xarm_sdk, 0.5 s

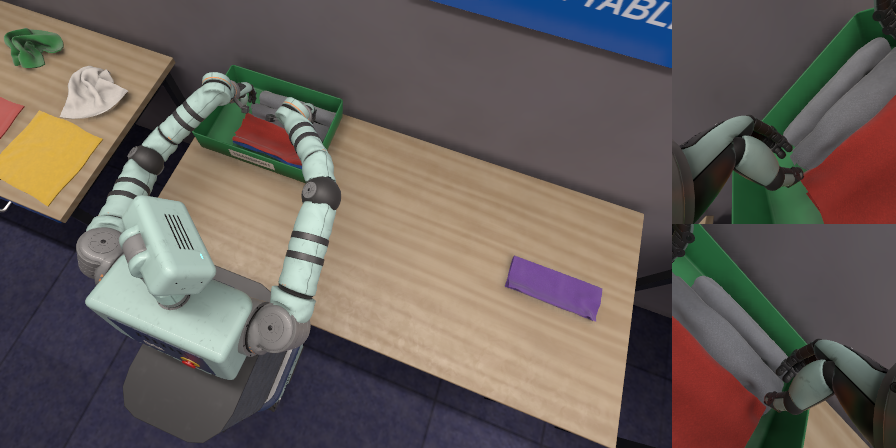R 721 -19 103, -1 0 -100, 100 0 -1, 25, tips 13 20 105, 18 58 105, 3 58 105. L 721 187 104, -1 0 -100, -100 0 1, 24, tips 13 -21 104, 17 -58 106, 3 -58 105. Base. Camera 92 -366 1122, 32 12 -94, 36 -93 0
right.set_servo_cartesian([720.7, -18.6, 102.8, -179.4, 0.2, 89.8])
right.set_gripper_position(264)
right.move_thumb(12.5, 20.4, 104.8)
right.move_index(17.6, 58.1, 105.2)
right.move_middle(3.1, 57.9, 105.0)
left.set_servo_cartesian([721.4, 187.2, 104.0, 179.6, 0.3, -90.2])
left.set_gripper_position(251)
left.move_thumb(13.0, -21.3, 104.4)
left.move_index(17.5, -57.5, 105.7)
left.move_middle(3.4, -57.8, 105.4)
base.move(0.0, 0.0, 0.0)

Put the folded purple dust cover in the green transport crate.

right.set_servo_cartesian([696.4, -23.6, 133.5, -180.2, 0.0, 89.8])
right.set_gripper_position(269)
right.move_thumb(12.7, 20.4, 104.3)
right.move_index(17.5, 57.8, 105.2)
right.move_middle(3.6, 57.9, 104.8)
left.set_servo_cartesian([698.0, 183.4, 134.7, 180.2, 0.3, -90.1])
left.set_gripper_position(252)
left.move_thumb(13.2, -20.3, 104.6)
left.move_middle(3.4, -57.2, 105.3)
base.move(0.0, 0.2, 0.0)
